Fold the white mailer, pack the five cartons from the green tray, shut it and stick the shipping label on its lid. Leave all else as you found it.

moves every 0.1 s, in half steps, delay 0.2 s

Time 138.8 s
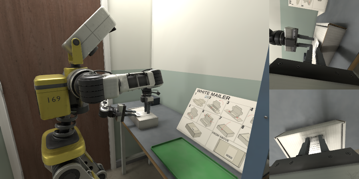C513 R522596478501600500536500407030e522522408 L499591465591521535481598492012e436557513

R493488497 L464466567e413470552
R466488487 L467462584e410440559
R439498475e508478489 L473464587500500498540e409426551
R454516481 L478468591500500498540e403424540
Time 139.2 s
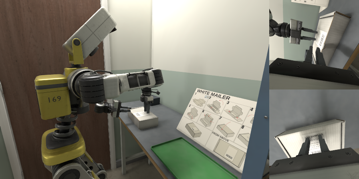C513 R521594477501600500536499407030e522521408 L491585474591521535480598492012e422557519

R483526493 L480470592500500500540e397426527
R498520498 L483470594500500500540e394432511
R500514500 L486472587500500500540
R500500500 L490484554500500500520
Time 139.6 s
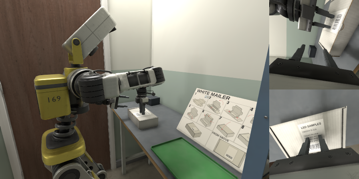C513 R513596474501600500536500407030e523519406 L486577494591521535481598492075e400541528

R493488497
R465488485
R439498475
R455516483
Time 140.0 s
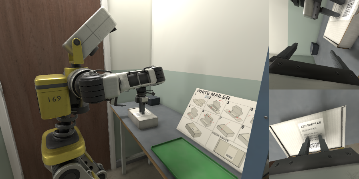C513 R511595474501600500536499407030e524519406 L485575503591520535481598492110e386533528

R483526495
R498520498
hold
hold
